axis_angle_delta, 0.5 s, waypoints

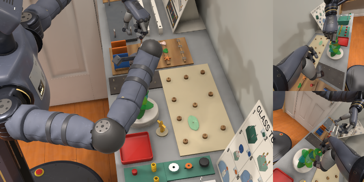R 457 -1 1004, -6 -2 -100, -22 98 0, 11, tips 17 28 106, 19 64 108, 6 43 68, -9 40 60, -20 39 55. L 460 180 1047, -24 -25 -94, -74 67 1, 16, tips 17 -26 107, 18 -68 108, 7 -44 74, -9 -41 66, -21 -39 60. Camera 459 -1107 2012, -1 72 -69, 99 -7 -8

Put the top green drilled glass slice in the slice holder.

right position: 0.0 0.0 1.0; rotation: -0.06 0.71 0.71 0.4; gripper: 0.0; thumb: 0.1 0.8 -0.3; index: 0.1 -1.0 -0.4; middle: 0.0 0.0 -0.4; ring: -0.1 0.1 -0.3; little: 0.0 0.1 -0.3
left position: 0.0 0.0 0.0; gripper: 1.6; thumb: 0.0 0.0 0.0; index: 0.0 0.0 0.0; middle: 0.0 0.0 0.0; little: 0.0 0.0 0.0
